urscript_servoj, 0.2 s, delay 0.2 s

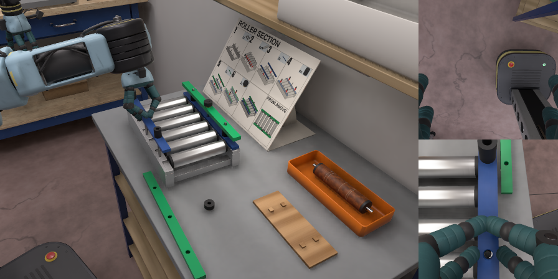R joints 104 34 -113 101 95 -103 -98, 432 -223 936, -16 -47 -87, -95 32 0, 0, tips 19 -6 126, 19 4 125, -19 15 130, -19 -16 131. L joints 107 86 -96 137 -82 96 -39, 329 291 993, 0 0 -100, 0 -100 0, 112, tips 19 66 131, 19 -66 131, -19 -66 131, -19 66 131. Torso joints 678. Base. Camera -52 -954 1482, 57 57 -59, 71 -71 0
servoj([1.8098, 0.5907, -1.9756, 1.7548, 1.6497, -1.7904, -1.7081]) # right
rq_move(255) # right
set_thumb([0.019, -0.006, 0.126]) # right
set_index([0.019, 0.004, 0.125]) # right
set_middle([-0.019, 0.015, 0.130]) # right
set_ring([-0.019, -0.016, 0.131]) # right
servoj([1.8634, 1.5038, -1.6812, 2.3894, -1.4251, 1.6804, -0.6782]) # left
rq_move(0) # left
set_thumb([0.019, 0.066, 0.131]) # left
set_index([0.019, -0.066, 0.131]) # left
set_middle([-0.019, -0.066, 0.131]) # left
set_ring([-0.019, 0.066, 0.131]) # left
set_torso([0.678])
set_base([0.000, 0.000, 0.0000])

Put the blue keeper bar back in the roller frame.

servoj([1.7842, 0.5849, -1.9853, 1.7475, 1.6285, -1.7685, -1.7029]) # right
set_thumb([0.019, 0.014, 0.113]) # right
set_index([0.019, -0.026, 0.101]) # right
set_middle([-0.019, -0.028, 0.095]) # right
set_ring([-0.019, 0.028, 0.095]) # right
set_base([0.000, 0.000, -0.0004])
